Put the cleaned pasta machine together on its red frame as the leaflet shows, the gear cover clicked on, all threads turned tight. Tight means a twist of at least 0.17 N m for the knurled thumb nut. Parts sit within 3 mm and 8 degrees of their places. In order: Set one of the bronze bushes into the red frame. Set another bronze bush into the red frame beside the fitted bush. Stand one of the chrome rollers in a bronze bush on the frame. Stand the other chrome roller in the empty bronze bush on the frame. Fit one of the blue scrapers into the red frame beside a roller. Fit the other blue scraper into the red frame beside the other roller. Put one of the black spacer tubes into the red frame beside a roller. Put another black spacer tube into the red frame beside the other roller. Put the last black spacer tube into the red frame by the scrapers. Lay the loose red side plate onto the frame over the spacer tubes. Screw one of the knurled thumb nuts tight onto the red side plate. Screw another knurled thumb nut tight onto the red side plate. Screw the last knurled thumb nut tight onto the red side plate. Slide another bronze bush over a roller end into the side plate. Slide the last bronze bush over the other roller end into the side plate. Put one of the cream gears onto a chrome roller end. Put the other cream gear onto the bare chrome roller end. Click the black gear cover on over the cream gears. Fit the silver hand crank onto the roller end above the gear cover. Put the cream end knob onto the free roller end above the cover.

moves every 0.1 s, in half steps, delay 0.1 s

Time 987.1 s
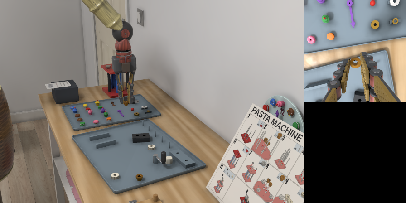C522 R470657656500600499596500527021e398515629

R487440594502494500500
R485446595502494500500
R484448597500494500500
R484452599500494500500
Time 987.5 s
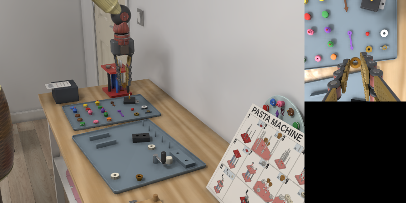C522 R468646677500600500595500531021e393512638

R484456599501494502500
R485458599501494502500
R485460599502494500500
R485462601502494500500
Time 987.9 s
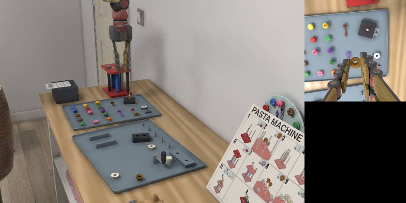C522 R465637699499600499594501535021e390513647

R483464601502494500500
R483468603502494500500
R485470603502494500500
R485472601502494500500
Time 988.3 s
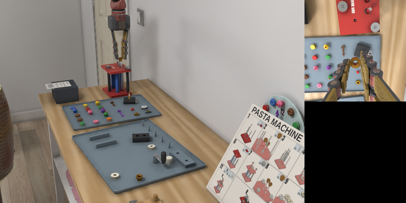C522 R462632719499600499592501539021e389516655

R485474601502494500500
R486480596500494498500
R487484585500494498500
R489492569502496500500
